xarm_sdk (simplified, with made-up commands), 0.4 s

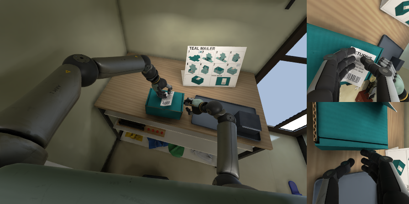R 623 -174 904, 53 35 -77, 83 -4 56, 15, tips 0 -17 145, 23 15 147, 0 16 146, -23 15 146. L 674 -24 958, 11 -47 -88, 15 -86 48, 11, tips 0 15 145, 23 -15 147, 0 -13 147, -23 -13 147. Base. Head 6 54. Camera 128 7 1620, 58 6 -82, 10 -99 0
right.set_servo_cartesian([623.1, -173.7, 904.4, 144.1, -18.3, 100.2])
right.set_gripper_position(103)
right.move_thumb(0.0, -17.4, 144.8)
right.move_index(23.0, 15.2, 146.6)
right.move_middle(0.0, 15.6, 146.2)
right.move_ring(-23.0, 15.2, 146.5)
left.set_servo_cartesian([673.8, -24.3, 957.8, 151.3, -1.6, 10.7])
left.set_gripper_position(74)
left.move_thumb(0.0, 15.2, 144.9)
left.move_index(23.0, -15.0, 147.0)
left.move_middle(0.0, -13.5, 146.5)
left.move_ring(-23.0, -12.8, 146.7)
base.move(0.0, 0.0, 0.0)
head.move(5.8, 54.5)

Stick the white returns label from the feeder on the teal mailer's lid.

right.set_servo_cartesian([623.2, -173.7, 904.2, 144.1, -18.3, 100.2])
right.move_thumb(0.0, -17.6, 145.0)
right.move_index(23.0, 15.0, 146.6)
right.move_middle(0.0, 15.7, 146.2)
right.move_ring(-23.0, 14.4, 146.2)
left.set_servo_cartesian([673.5, -23.3, 956.6, 151.5, -1.5, 11.3])
left.set_gripper_position(125)
left.move_thumb(0.0, 16.0, 145.0)
left.move_index(23.0, -16.2, 147.9)
left.move_middle(0.0, -21.4, 149.3)
left.move_ring(-23.0, -8.8, 144.7)
base.move(0.1, 0.0, 0.0)
head.move(5.6, 54.4)
